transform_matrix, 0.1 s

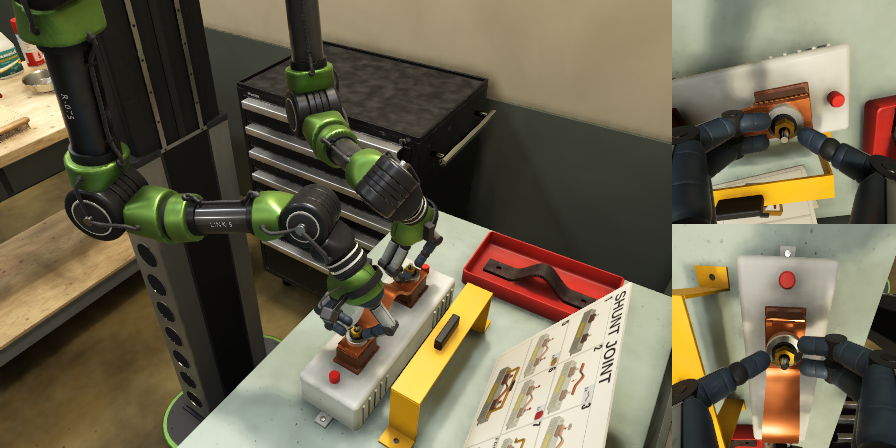R 429 -105 989, 1 0 -100, -99 -14 -1, 24, tips 0 -21 129, 12 20 131, -12 20 130. L 429 77 988, 1 0 -100, 28 96 0, 23, tips 0 21 129, 12 -19 130, -12 -20 131. Base. Camera 755 -584 1683, -47 63 -62, 81 58 -2
right matrix: 0.135 -0.991 0.007 0.429 -0.991 -0.135 0.000 -0.105 0.001 -0.006 -1.000 0.989; gripper: 0.024; thumb: 0.000 -0.021 0.129; index: 0.012 0.020 0.131; middle: -0.012 0.020 0.130
left matrix: -0.959 0.283 0.009 0.429 0.283 0.959 0.000 0.077 -0.009 0.002 -1.000 0.988; gripper: 0.023; thumb: 0.000 0.021 0.129; index: 0.012 -0.019 0.130; middle: -0.012 -0.020 0.131
base: 0.000 0.000 0.000

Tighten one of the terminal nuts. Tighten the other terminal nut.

right matrix: 0.135 -0.991 0.007 0.429 -0.991 -0.135 -0.001 -0.105 0.002 -0.006 -1.000 0.989; gripper: 0.023
left matrix: -0.961 0.277 0.005 0.429 0.277 0.961 0.001 0.077 -0.005 0.002 -1.000 0.987
